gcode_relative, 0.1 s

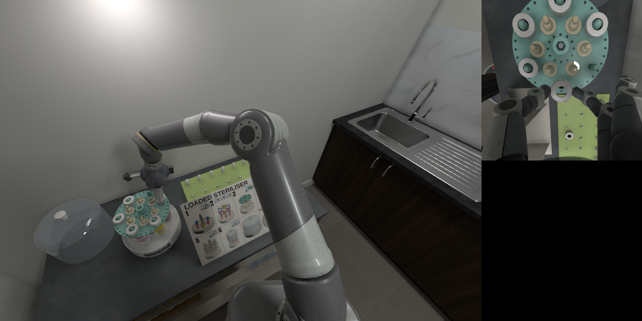R 497 484 240, -6 16 -98, 93 38 0, 39, tips 0 -33 176, 30 108 170, 0 29 178, -30 101 174. Base. Camera 22 156 905, 71 -1 -70, -2 -100 0

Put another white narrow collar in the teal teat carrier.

G91 G1 X-0.1 Y0.4 Z-8.4 A0.0 B0.0 C0.0 S23.6
